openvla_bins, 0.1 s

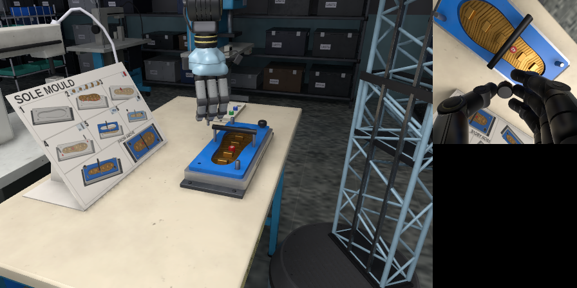R -24 -95 907, 1 90 43, 30 40 -86, 25, tips 0 -25 176, 30 18 177, 0 24 179, -30 18 177. Camera 454, 0 -91 -42

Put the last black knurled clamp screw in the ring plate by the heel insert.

125 140 116 128 100 115 18 128 128 128 128 128 128 128 128 128 128 128 128
